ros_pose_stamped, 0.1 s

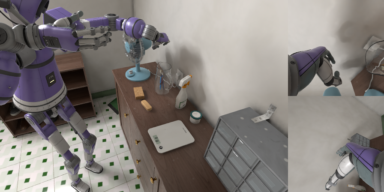R 446 -83 660, 30 95 13, 94 -27 -20, 96, tips 15 -12 123, 21 106 124, 4 106 125, -13 107 122. L 425 593 309, -32 51 -80, -68 -71 -18, 17, tips 17 -25 106, 17 -69 108, 7 -43 74, -10 -41 66. Camera 789 -493 820, -31 70 -64, 91 41 0
right_pose: {position: {x: 0.4462, y: -0.0827, z: 0.6600}, orientation: {x: -0.571, y: -0.334, z: -0.557, w: 0.502}}
right_gripper: {position: 0.0960}
right_thumb: {thumb_x: 0.0149, thumb_y: -0.0120, thumb_z: 0.1231}
right_index: {index_x: 0.0211, index_y: 0.1056, index_z: 0.1242}
right_middle: {middle_x: 0.0039, middle_y: 0.1063, middle_z: 0.1253}
right_ring: {ring_x: -0.0125, ring_y: 0.1067, ring_z: 0.1216}
left_pose: {position: {x: 0.4251, y: 0.5934, z: 0.3088}, orientation: {x: -0.890, y: 0.328, z: 0.251, w: 0.191}}
left_gripper: {position: 0.0167}
left_thumb: {thumb_x: 0.0170, thumb_y: -0.0246, thumb_z: 0.1064}
left_index: {index_x: 0.0170, index_y: -0.0694, index_z: 0.1078}
left_middle: {middle_x: 0.0066, middle_y: -0.0432, middle_z: 0.0742}
left_ring: {ring_x: -0.0100, ring_y: -0.0406, ring_z: 0.0657}

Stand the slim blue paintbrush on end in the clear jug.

right_pose: {position: {x: 0.4464, y: -0.0827, z: 0.6597}, orientation: {x: -0.571, y: -0.333, z: -0.557, w: 0.502}}
left_pose: {position: {x: 0.4222, y: 0.5975, z: 0.3097}, orientation: {x: -0.893, y: 0.326, z: 0.246, w: 0.190}}
left_gripper: {position: 0.0173}
left_thumb: {thumb_x: 0.0166, thumb_y: -0.0239, thumb_z: 0.1064}
left_index: {index_x: 0.0170, index_y: -0.0695, index_z: 0.1078}
left_middle: {middle_x: 0.0066, middle_y: -0.0432, middle_z: 0.0736}
left_ring: {ring_x: -0.0099, ring_y: -0.0406, ring_z: 0.0658}
